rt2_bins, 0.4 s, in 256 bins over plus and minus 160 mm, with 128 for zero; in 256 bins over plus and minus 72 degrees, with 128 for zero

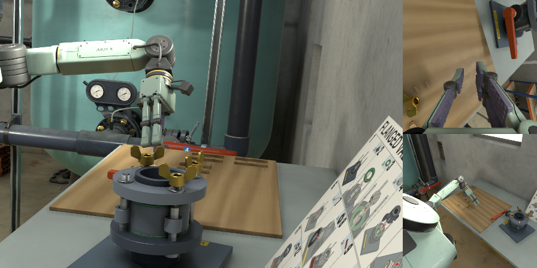R 722 239 110, 12 -67 -73, -35 -72 60, 22. Base. Camera 921 -909 376, -9 98 -20, 99 10 8

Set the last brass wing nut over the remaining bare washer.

0 118 199 101 146 150 149 208 128 128 128
